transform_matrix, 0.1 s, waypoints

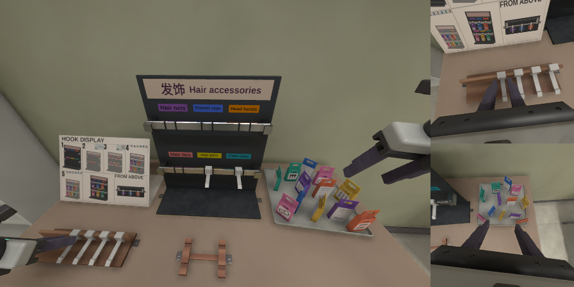R 434 -372 321, 40 -10 -91, -23 -97 0, 73. L 357 495 71, 52 -1 -85, -2 -100 0, 29. Base. Head 2 33. Camera 159 3 584, 84 3 -55, 4 -100 0
right matrix: 0.889 -0.229 0.396 0.434 -0.208 -0.973 -0.096 -0.372 0.407 0.003 -0.913 0.321; gripper: 0.073
left matrix: 0.854 -0.018 0.520 0.357 -0.016 -1.000 -0.009 0.495 0.521 0.000 -0.854 0.071; gripper: 0.029
base: 0.000 0.000 0.000
head: 0.038 0.577

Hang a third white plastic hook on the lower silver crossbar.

right matrix: 0.890 -0.236 0.391 0.434 -0.216 -0.972 -0.097 -0.373 0.403 0.002 -0.915 0.321
left matrix: 0.854 -0.018 0.521 0.358 -0.015 -1.000 -0.009 0.494 0.521 0.000 -0.854 0.042
